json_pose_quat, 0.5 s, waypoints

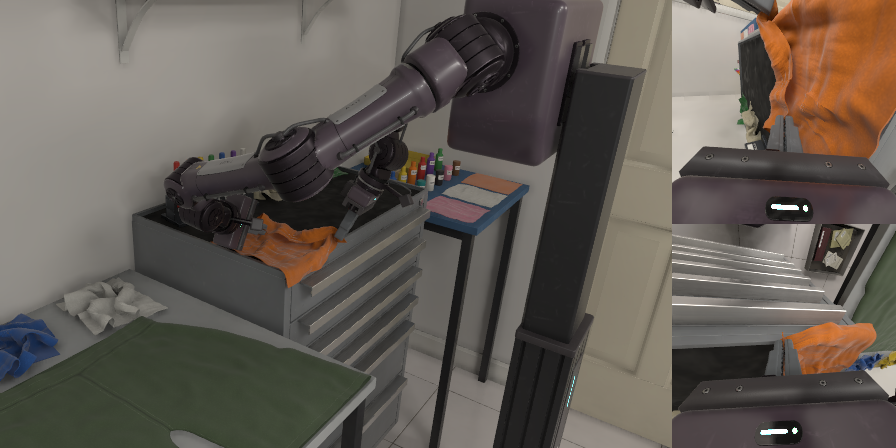R 361 69 996, 33 26 -91, -25 95 18, 2. L 511 170 997, 4 -88 -47, -2 47 -88, 2. Base. Camera -286 1139 1545, 49 -78 -39, -83 -55 7
{"right": {"position": [0.361, 0.069, 0.996], "rotation": [0.184, -0.110, 0.970, 0.112], "gripper": 0.002}, "left": {"position": [0.511, 0.170, 0.997], "rotation": [0.011, -0.016, 0.856, -0.516], "gripper": 0.002}, "base": [0.000, 0.000, 0.000]}

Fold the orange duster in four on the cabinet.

{"left": {"gripper": 0.000}}
